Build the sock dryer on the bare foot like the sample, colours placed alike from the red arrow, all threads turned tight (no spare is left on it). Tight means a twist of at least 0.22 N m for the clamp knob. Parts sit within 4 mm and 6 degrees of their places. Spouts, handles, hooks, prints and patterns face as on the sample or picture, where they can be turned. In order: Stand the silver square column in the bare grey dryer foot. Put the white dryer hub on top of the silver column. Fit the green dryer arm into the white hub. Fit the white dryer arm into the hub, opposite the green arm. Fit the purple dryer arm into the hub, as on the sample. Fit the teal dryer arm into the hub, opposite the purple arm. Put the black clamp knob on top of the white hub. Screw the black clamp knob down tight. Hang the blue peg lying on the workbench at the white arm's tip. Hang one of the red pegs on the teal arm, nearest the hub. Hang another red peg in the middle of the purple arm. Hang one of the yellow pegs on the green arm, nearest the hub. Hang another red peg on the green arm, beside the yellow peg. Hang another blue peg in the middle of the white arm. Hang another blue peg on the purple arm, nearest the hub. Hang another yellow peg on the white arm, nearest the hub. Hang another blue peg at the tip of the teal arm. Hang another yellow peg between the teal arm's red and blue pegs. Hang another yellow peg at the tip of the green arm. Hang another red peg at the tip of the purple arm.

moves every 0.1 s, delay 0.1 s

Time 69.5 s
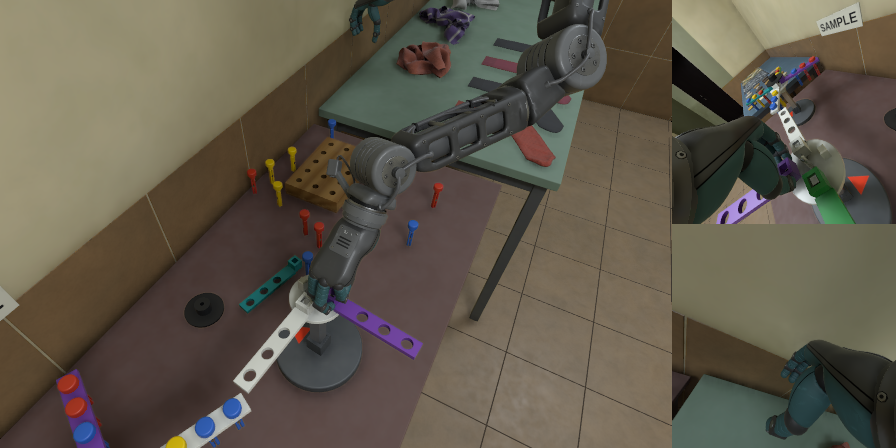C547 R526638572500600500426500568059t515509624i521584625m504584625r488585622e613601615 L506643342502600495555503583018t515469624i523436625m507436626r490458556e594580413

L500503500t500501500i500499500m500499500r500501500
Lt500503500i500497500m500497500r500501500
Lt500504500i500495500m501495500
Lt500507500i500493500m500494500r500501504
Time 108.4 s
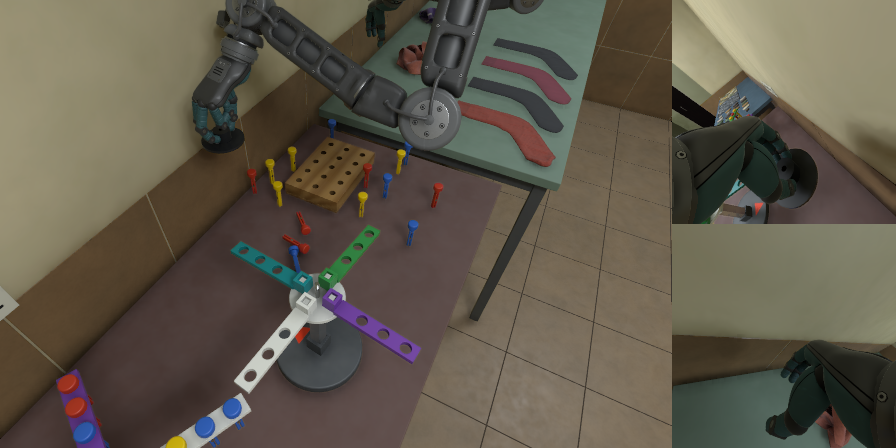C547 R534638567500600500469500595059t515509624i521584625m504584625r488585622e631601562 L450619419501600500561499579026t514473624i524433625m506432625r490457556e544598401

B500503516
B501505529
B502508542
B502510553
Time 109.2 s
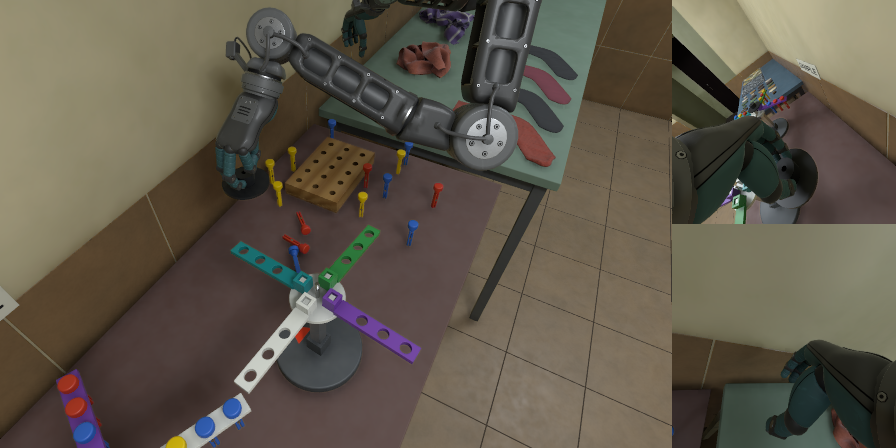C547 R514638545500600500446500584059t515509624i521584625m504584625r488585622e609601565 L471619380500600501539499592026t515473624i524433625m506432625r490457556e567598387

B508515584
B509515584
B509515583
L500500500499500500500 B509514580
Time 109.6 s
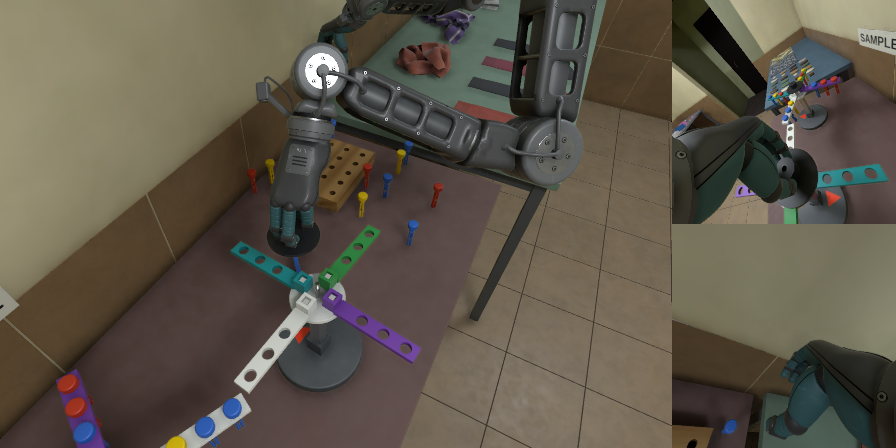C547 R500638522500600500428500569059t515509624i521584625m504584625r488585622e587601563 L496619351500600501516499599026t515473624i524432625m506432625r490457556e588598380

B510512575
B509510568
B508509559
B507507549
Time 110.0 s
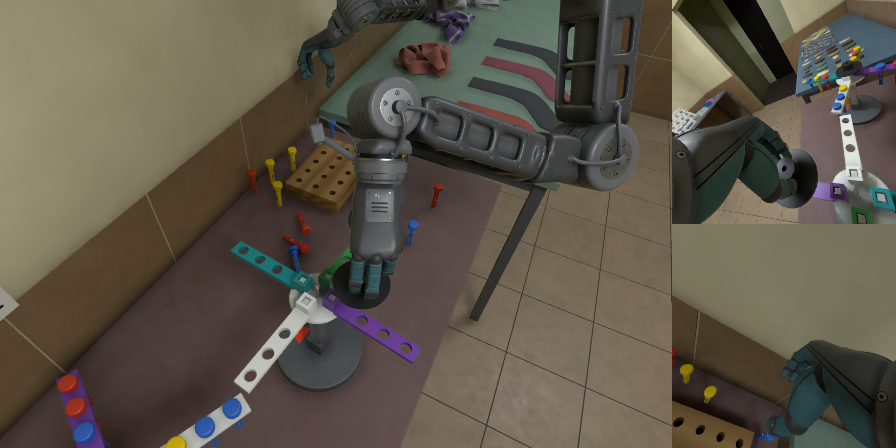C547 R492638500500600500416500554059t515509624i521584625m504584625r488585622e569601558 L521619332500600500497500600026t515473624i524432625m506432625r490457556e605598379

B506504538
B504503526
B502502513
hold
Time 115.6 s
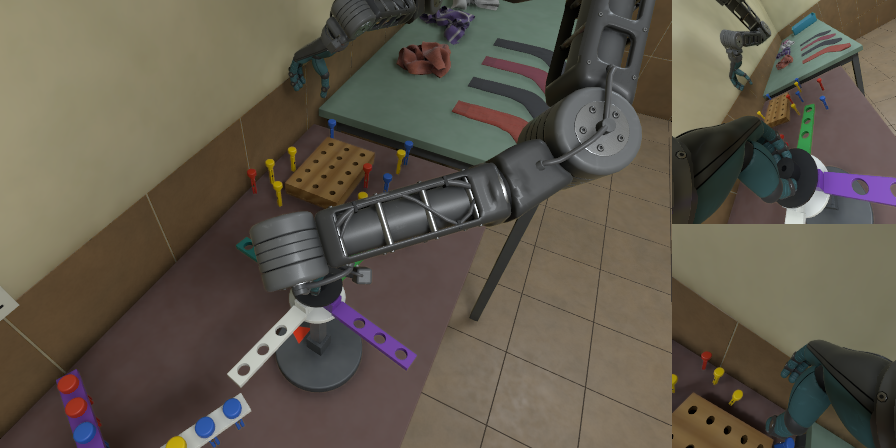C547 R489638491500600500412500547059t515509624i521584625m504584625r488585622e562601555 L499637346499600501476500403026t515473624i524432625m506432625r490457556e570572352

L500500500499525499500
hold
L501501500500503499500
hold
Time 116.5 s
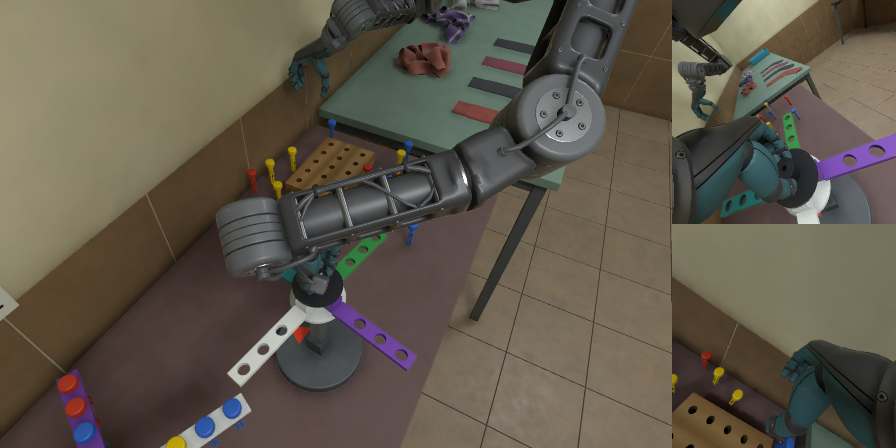C547 R489638491500600500412500547059t515509624i521584625m504584625r488585622e562601555 L499637346500600500455501411026t515473624i524432625m506432625r490457556e565571354

hold
Lt500491498i499505499m500504499
Lt500499500i500501500m500501500
Lt500502500i500498500m500498500
Lt500503500i500496500m500496500
Lt500505500i500494500m500494500r500501502
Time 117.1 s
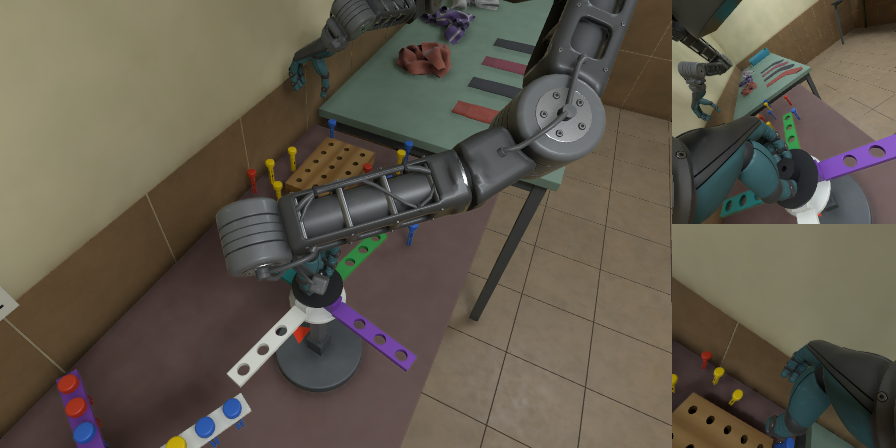C547 R489638491500600500412500547059t515509624i521584625m504584625r488585622e562601555 L499637346501600500455501411030t515475624i524431625m506430625r490457556e565571354

Lt500505500r500501505
Lm500498500r500503506
Lr500502506
L500499500500491501500r500501505
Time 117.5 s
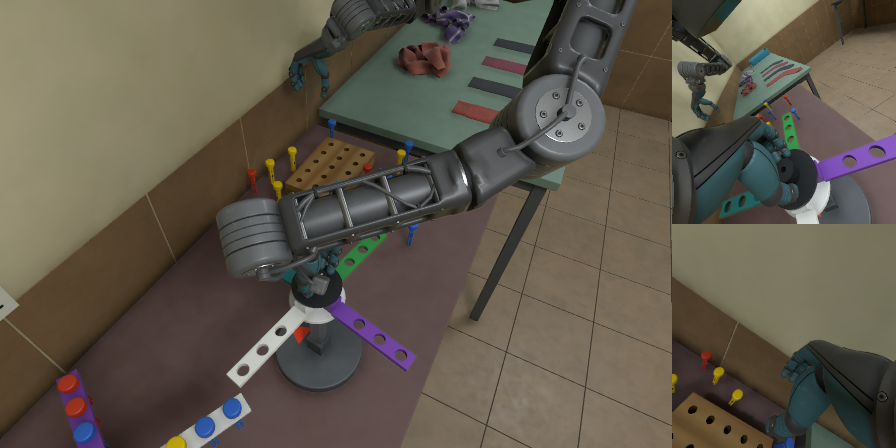C547 R489638491500600500412500547059t515509624i521584625m504584625r488585622e562601555 L499637346501600500455501411039t515480624i524426626m506425625r490459562e565571354

L500499500500472501500
L501500499500456500500e537506490
L501500499500449500500i499500500r500500501
L500499499500448500500
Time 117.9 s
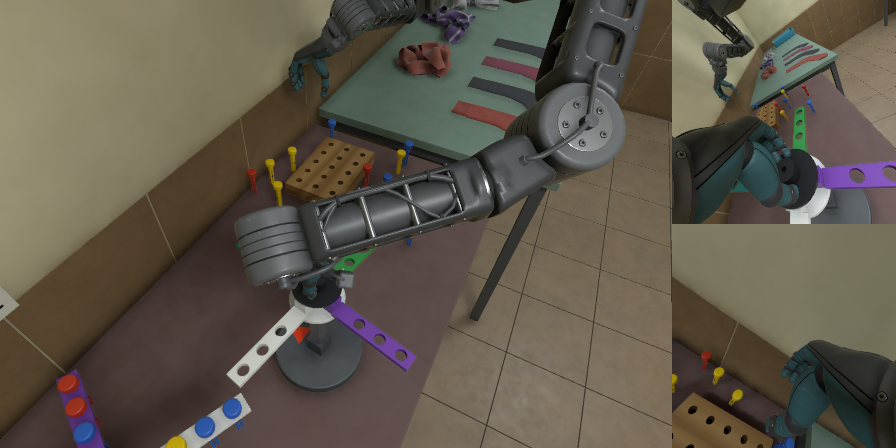C547 R489638491500600500412500547059t515509624i521584625m504584625r488585622e562601555 L499637346500600500494500400040t515480624i524426626m506425625r490460565e577573351

L500499500501448501500
L501500500501448501500
L501500500500448501500
L500500500500449500500e545490495
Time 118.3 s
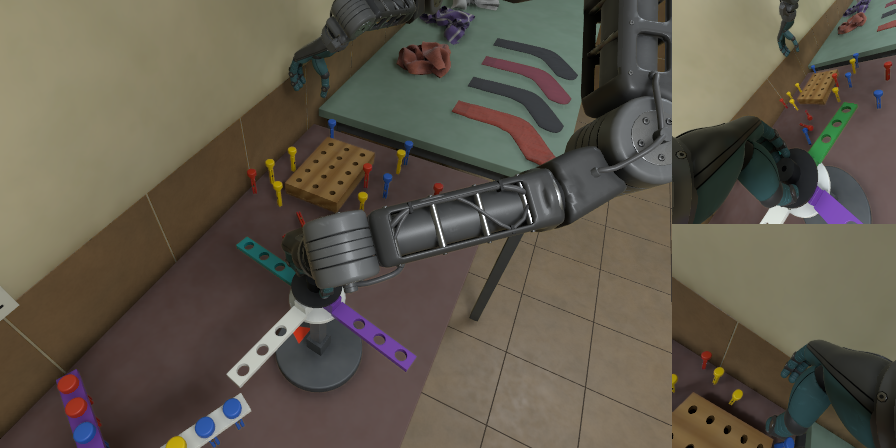C547 R489638491500600500412500547059t515509624i521584625m504584625r488585622e562601555 L499637346501600500561500421040t515481624i523425626m506425625r490460566e597574349

L500500501500450501500
L499500501500452501500e532505508
L500500502500453501500e526528525
L500501502501452501500e518537533
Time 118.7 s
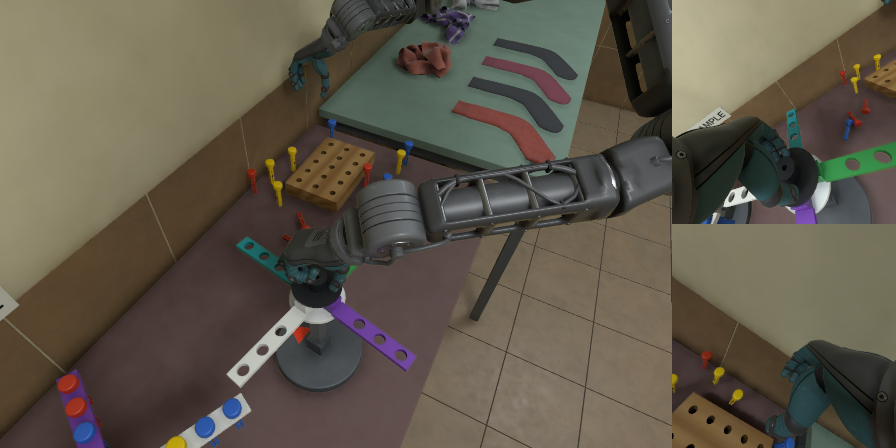C547 R489638491500600500412500547059t515509624i521584625m504584625r488585622e562601555 L499637346501600500597499477040t515481624i523426626m506425625r490460566e610576352

L501500500500451500500
L500500499499449500500
L499500499499448500500
L500501501500448500500
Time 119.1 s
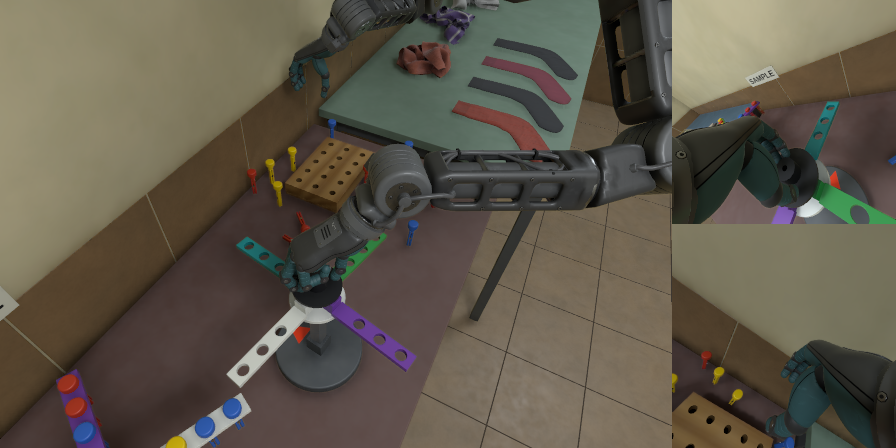C547 R489638491500600500412500547059t515509624i521584625m504584625r488585622e562601555 L499637346500600500590500543040t515481624i523426626m506425625r490460566e611590366

L500501500500448500500
L500501500499448499500
L499500501499448499500
L500500502500448499500
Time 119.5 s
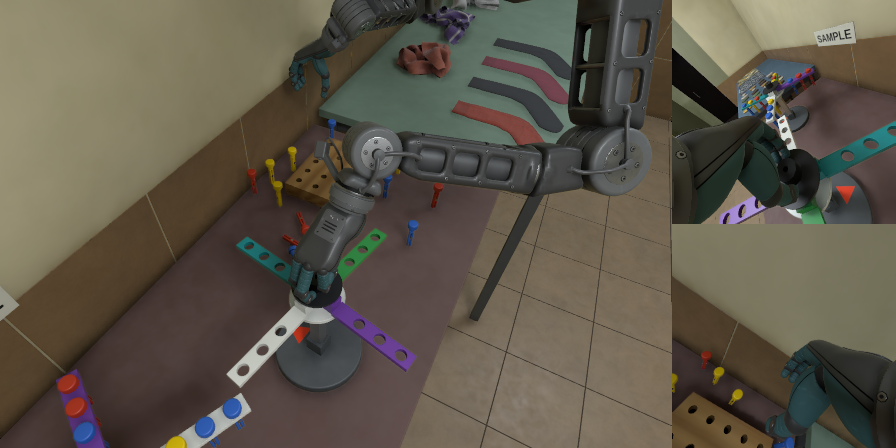C547 R489638491500600500412500547059t515509624i521584625m504584625r488585622e562601555 L499637346500600500541500591040t515481624i523426626m506425625r490460566e598602382

L500501501500448499500
L500501501500453499500
L499500502500471498500
L499500502500488498500
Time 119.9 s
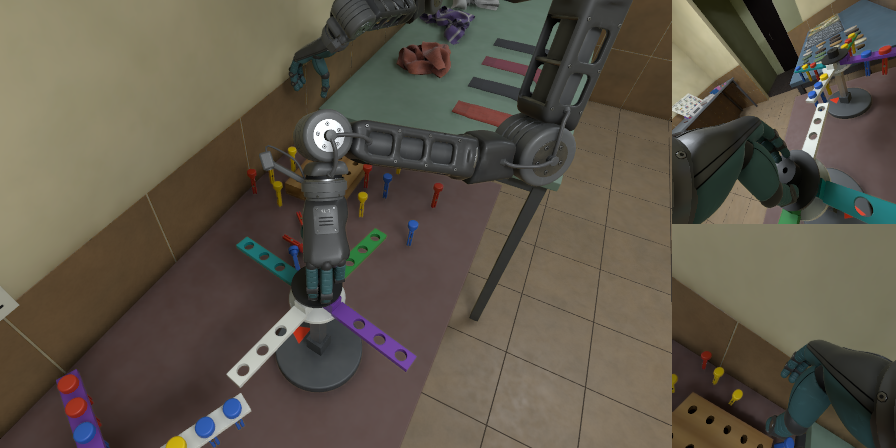C547 R489638491500600500412500547059t515509624i521584625m504584625r488585622e562601555 L499637346499600500475500597040t515481624i523426626m506425625r490460566e580604392

L501501501500498499500
Lt500494500i500505500m500507500
L500500501t500490500m500510500
Lt500496500i500506500m500505500
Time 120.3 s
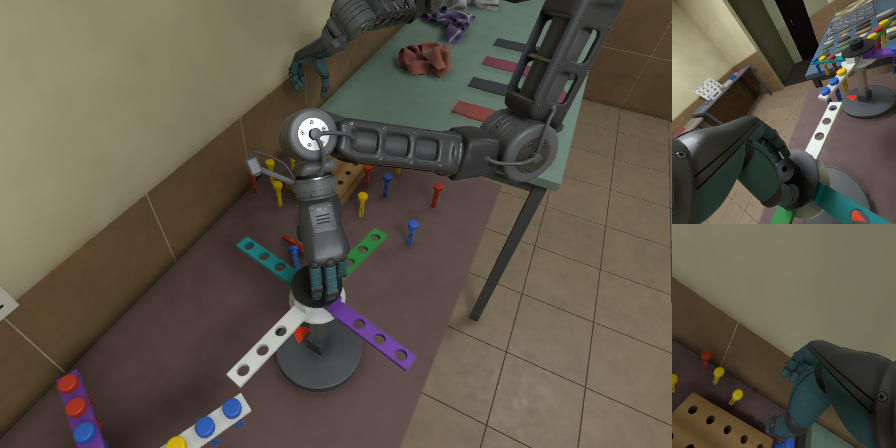C547 R489638491500600500412500547059t515509624i521584625m504584625r488585622e562601555 L499637347500600500471500596034t515478624i523428626m506429625r490460566e579604393

Lt500502500i500506500m500504500
Lt501500500i500501500m500501500
Lt501491498i500502499m500504499r500500499
Lt501483496i500504498m500506497r500500497
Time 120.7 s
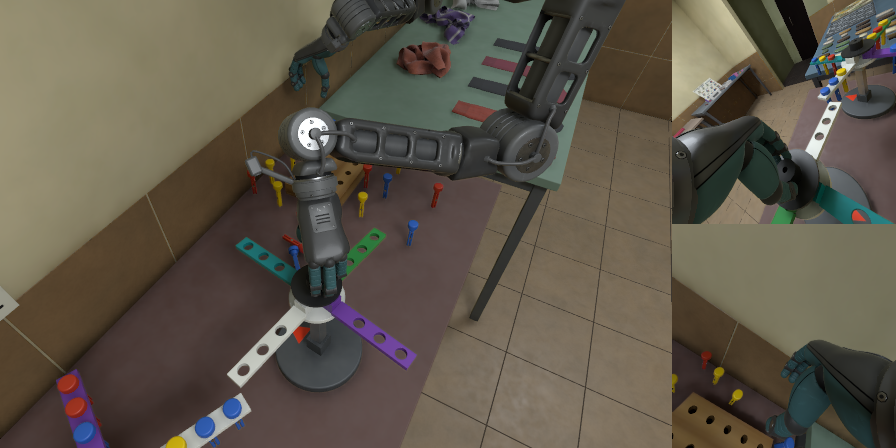C547 R489638491500600500412500547059t515509624i521584625m504584625r488585622e562601555 L499637346500600500471500596029t515477624i523432626m506434626r490460566e579604393

Lt501483496i499506498m500507497
L500500500500504500500i499508498m500508497r500500497e505499494
L500500499500522500500r500500497
L501500499500540500500t501485496
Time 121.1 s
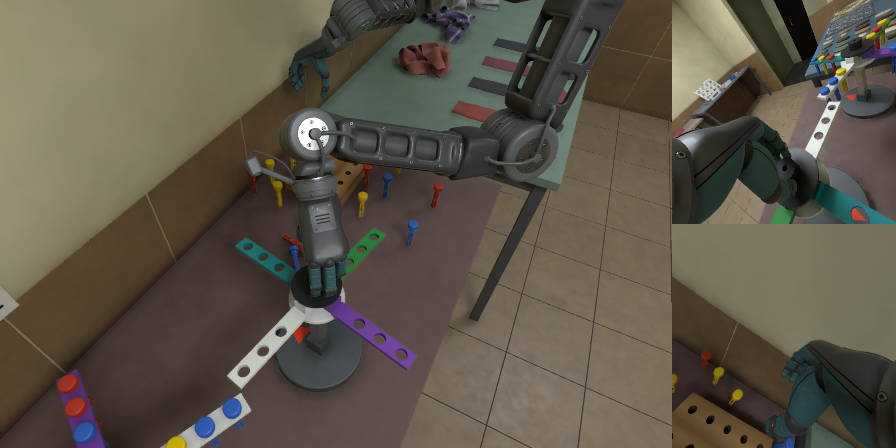C547 R489638491500600500412500547059t515509624i521584625m504584625r488585622e562601555 L499637347500600500475500597026t515474624i524432625m506434625r490460562e583604390

L502500499500550500500t500483496m500508497r500500497
L501500500500552500500t500483495i499509498
L500500500501552500500r500499497e545480463
L500500500501552500500m500509497
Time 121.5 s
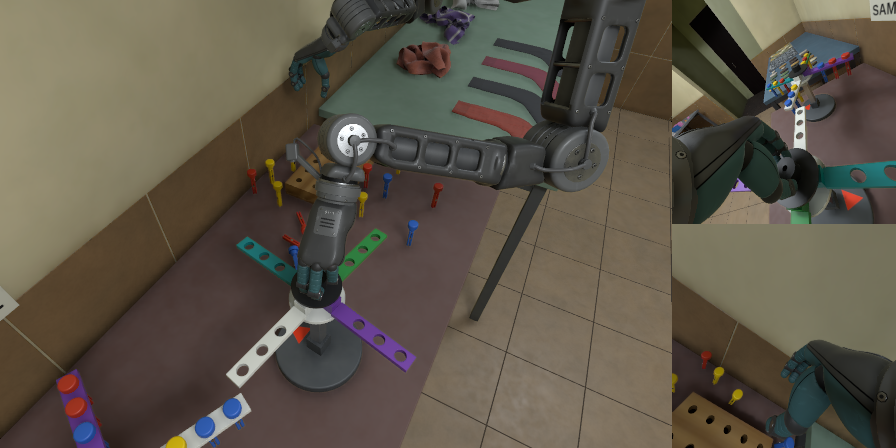C547 R489638491500600500412500547059t515509624i521584625m504584625r488585622e562601555 L499637346501600500541500591026t516474624i524432625m506434625r490460559e601600379

L500500499500552500500
L500500500500553501500r500499498
L500500500501553500500
L500500499501552500500
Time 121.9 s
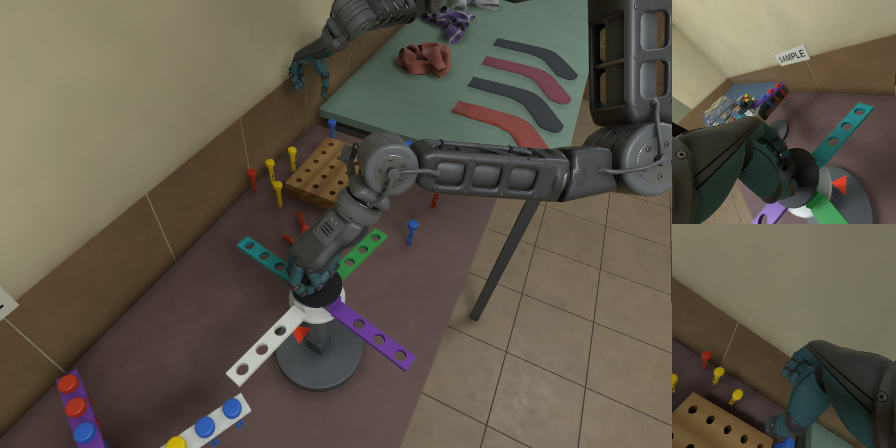C547 R489638491500600500412500547059t515509624i521584625m504584625r488585622e562601555 L499637346501600499591499541025t516474624i524432625m506434625r490458556e612586362

L500500499501549500500
L500500500501548501500e487471472
L500500500501548500500e478475476
L500500499501549500500
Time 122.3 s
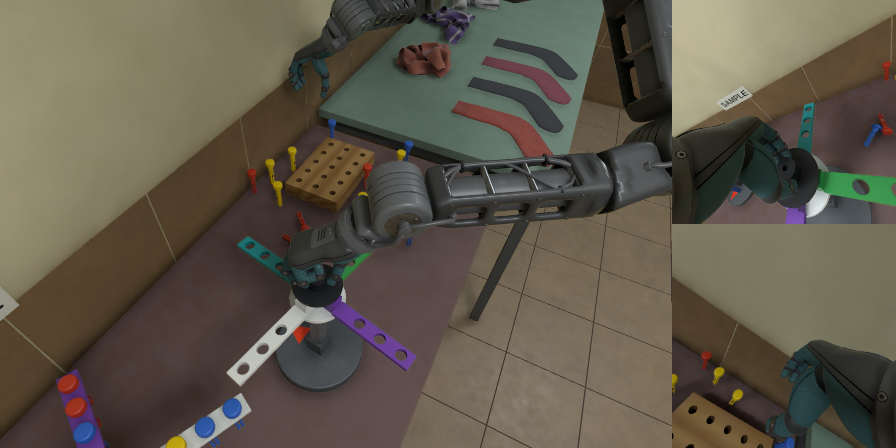C547 R489638491500600500412500547059t515509624i521584625m504584625r488585622e562601555 L499637346501600500597499475026t516474624i524432625m506434625r490458556e608574350

L500500499501550500500
L499500501501552500500
L499500501500552500500
L499500500500552500500
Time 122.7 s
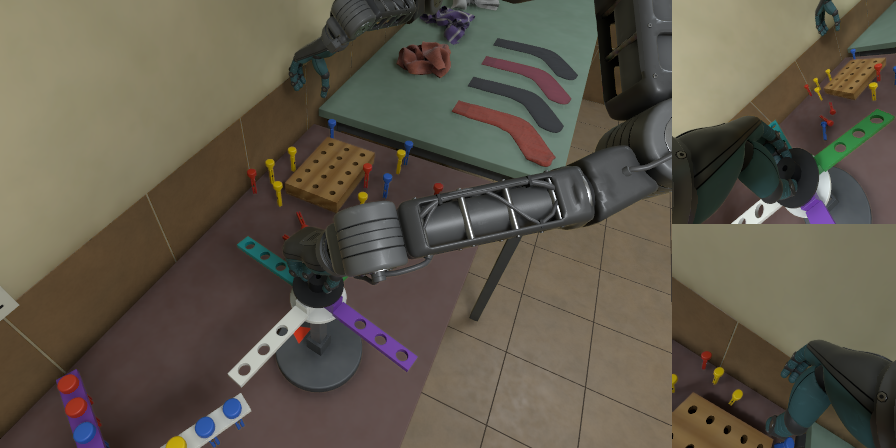C547 R489638491500600500412500547059t515509624i521584625m504584625r488585622e562601555 L499637346500600500559500419026t516474624i524432625m506434625r490458556e592575350

L500500500500552500500
L500500500500552500500
L500500500499551499500
L499500500499549499500
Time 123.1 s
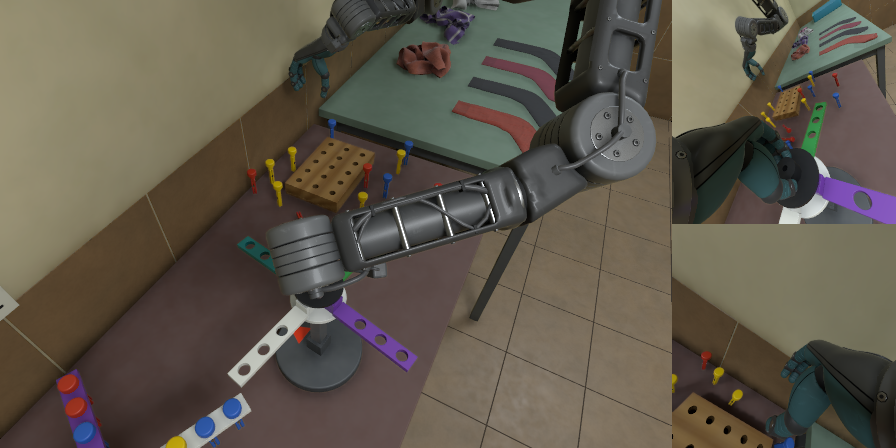C547 R489638491500600500412500547059t515509624i521584625m504584625r488585622e562601555 L499637346499600501492501400026t516474624i524432625m506434625r490458556e572573352

L499499500499535499500
L500500500499517500500
L501500499
L501500499500501500500t499483496r500499500
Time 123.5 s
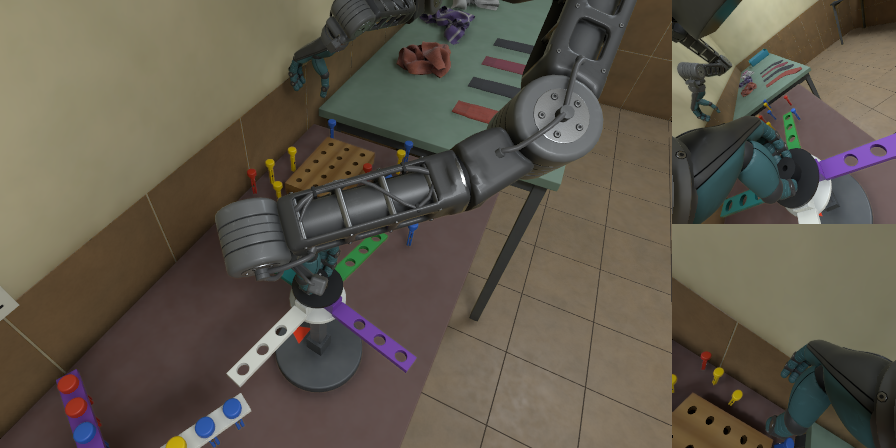C547 R489638491500600500412500547059t515509624i521584625m504584625r488585622e562601555 L499637346500600500453500412026t516474624i524432625m506434625r490458556e565571354

hold
hold
hold
Lt500489497i499505499m500505498
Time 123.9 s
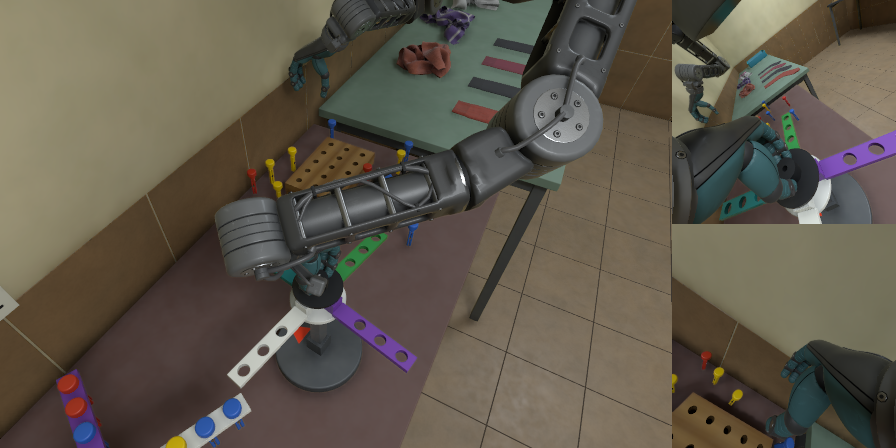C547 R489638491500600500412500547059t515509624i521584625m504584625r488585622e562601555 L499637346500600500453500412027t515474624i524432625m506433625r490457556e564571354

Lt500498500i500501500m500501500
Lt500502500i500498500m500498500
L500500500t500504500i500496500m500496500
Lt500506500i500494500m500493500r500501502
Li500496500m500493500r500501505
Lt500503500m500496500r500503506
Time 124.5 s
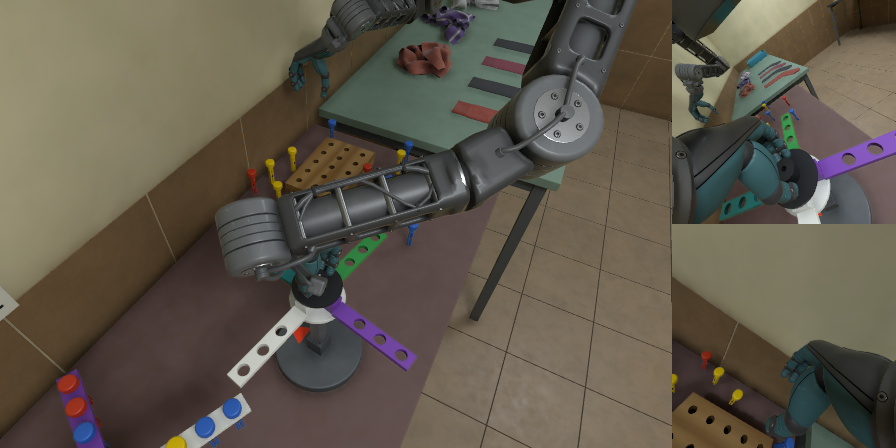C547 R489638491500600500412500547059t515509624i521584625m504584625r488585622e562601555 L499637346500600500453500412039t515480624i524426625m506427625r490458558e564571354

Lm500499500r500502506
L500500500500493500500r500501505
L500499500500474500500
L501500499500457500500r500500502e535506490
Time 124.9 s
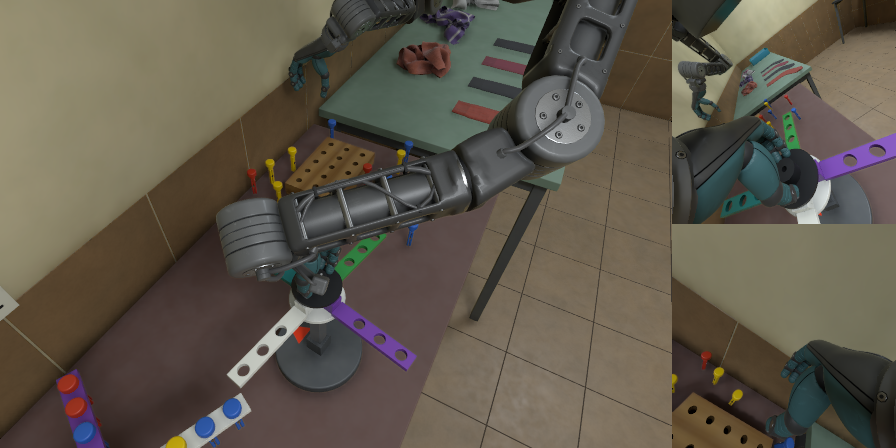C547 R489638491500600500412500547059t515509624i521584625m504584625r488585622e562601555 L499637346500600500465500406040t515481624i524426625m506426625r490460565e567572353

L501500499500449500500
L500500500500449500500
L500500501500449501500
L501500500500449501500
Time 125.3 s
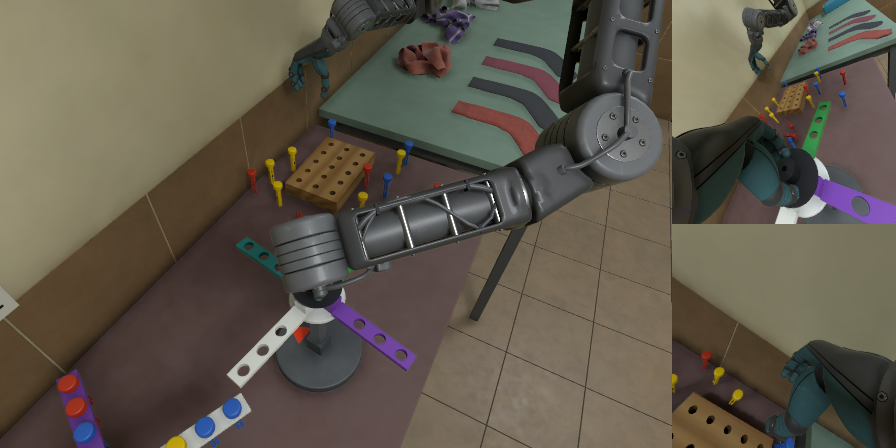C547 R489638491500600500412500547059t515509624i521584625m504584625r488585622e562601555 L499637346501600500534500406040t515481624i524426625m506426625r490460566e585575350

L501500499500448501500
L500500500500449501500e547493496
L500500501500450501500
L500500502500451501500e534504508
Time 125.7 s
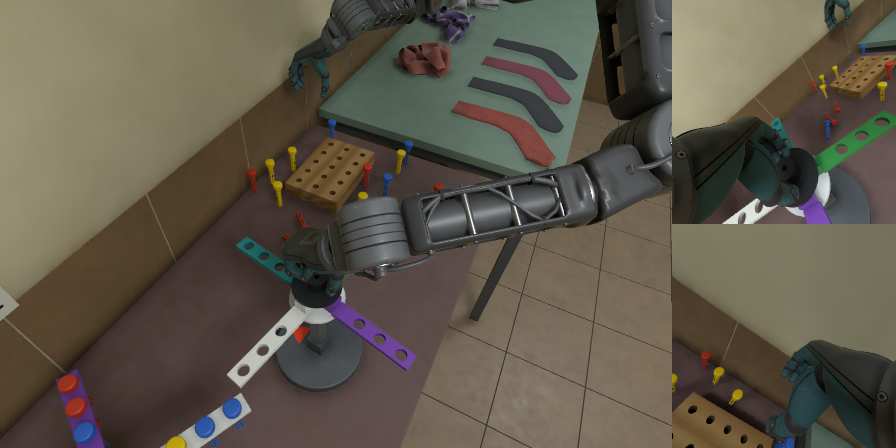C547 R489638491500600500412500547059t515509624i521584625m504584625r488585622e562601555 L499637346501600499587499450040t515481624i524426625m506426625r490460566e604573349

L500500502501451501500e528526525
L500501502501451501500e520536533
L501501500500450500500
L500500498499449500500e501535536
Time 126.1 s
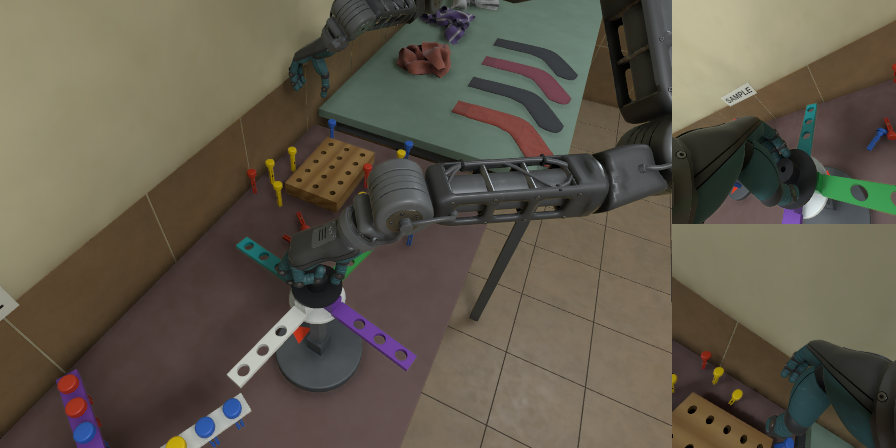C547 R489638491500600500412500547059t515509624i521584625m504584625r488585622e562601555 L499637347501600501599499514040t515481624i524426625m506426625r490460566e612583359

L499500499499448500500
L500501501500448500500
L500501501500448499500
L500501500499448499500
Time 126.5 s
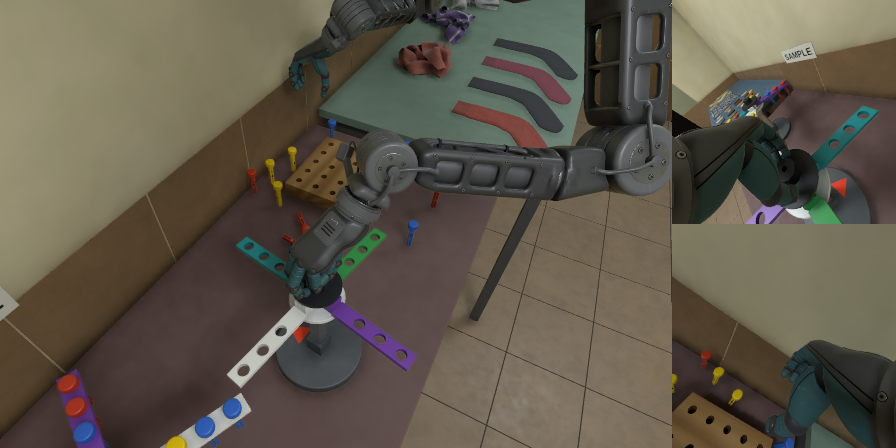C547 R489638491500600500412500547059t515509624i521584625m504584625r488585622e562601555 L499637346500600501566499575040t515481624i524426625m506426625r490460566e606598376

L499501501499448499500
L500501501500448499500e452515533
L500500501500448499500
L499500501500453499500e452502518
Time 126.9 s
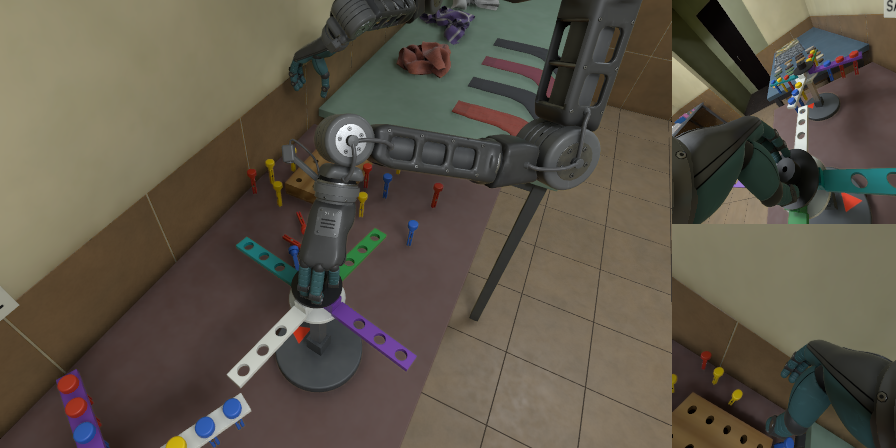C547 R489638491500600500412500547059t515509624i521584625m504584625r488585622e562601555 L499637346499600501500499600040t515481624i524426625m506426625r490460566e588604389

L499500503500470498500
hold
hold
Lt500495500i500505500m500505500
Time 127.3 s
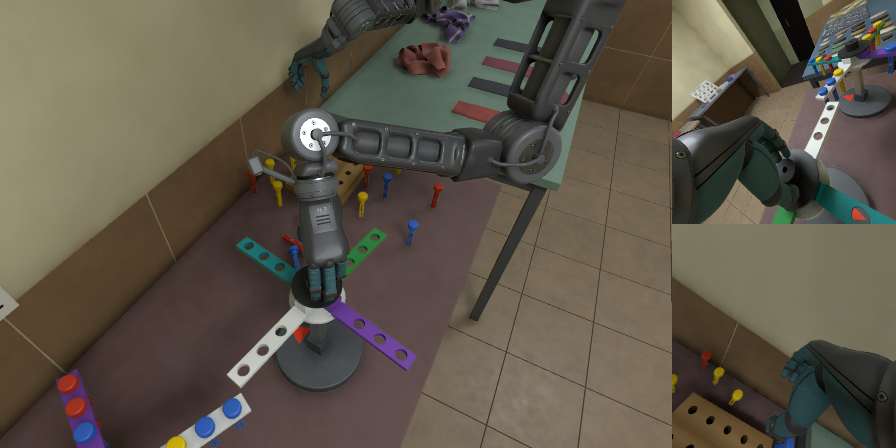C547 R489638491500600500412500547059t515509624i521584625m504584625r488585622e562601555 L499637346501600500474500597040t515481624i524426625m506426625r490460566e580604391

L499500500500500500500
Lt500495500i500505500m500505500
Lt500496500i500505500m500505500
Lt500496500i500505500m500505500
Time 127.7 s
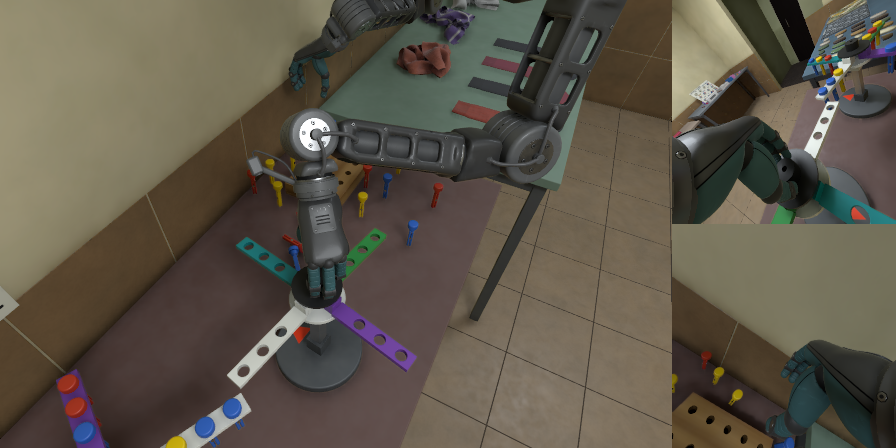C547 R489638491500600500412500547059t515509624i521584625m504584625r488585622e562601555 L499637346501600500474500597030t515476625i524432626m506431626r490460566e580604391

Lt500496499i499502499m500502499
Lt501488497i499504499m500504498r500499498
Lt502481495i499507498m500507497r500500497
L500500500500505500500i499508498m500508497r500500497
L500500500500522500500t501482495i499510498m500510497r500500497
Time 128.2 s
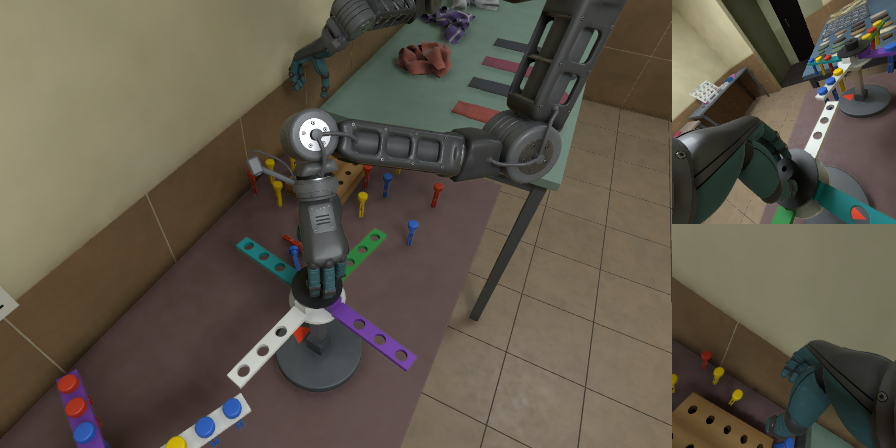C547 R489638491500600500412500547059t515509624i521584625m504584625r488585622e562601555 L499637346501600500476500597026t516474624i524432625m506432625r490460563e581604391

L501500499500540500500r500500497e541496478
L502500499500550500500r500500497
L501500500500551500500r500499497
L500500500500552500500e545480464
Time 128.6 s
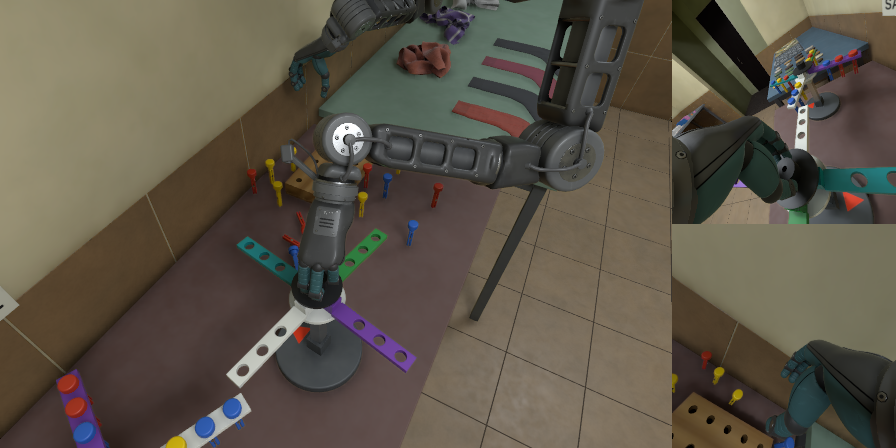C547 R489638491500600500412500547059t515509624i521584625m504584625r488585622e562601555 L499637346501600500536500593026t516474624i524433626m507433625r490459559e598601382

L500500500501552500500r500499498
L501500499501552500500
L500500500501552501500r500499498
L500500499501552501500
